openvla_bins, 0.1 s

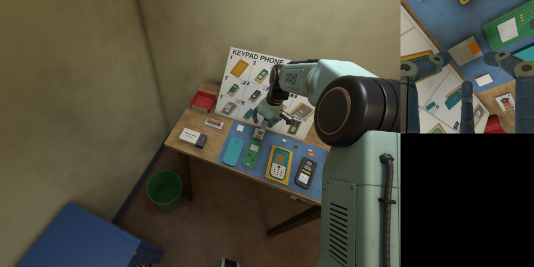R 262 -32 786, 0 57 82, -99 10 -7, 50, tips 0 -34 147, 29 17 147, -29 16 147. Base. Camera 693, 0 -58 -82

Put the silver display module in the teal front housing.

128 131 133 128 128 128 91 128 128 128 128 128 128 128 128 128 128 128 128
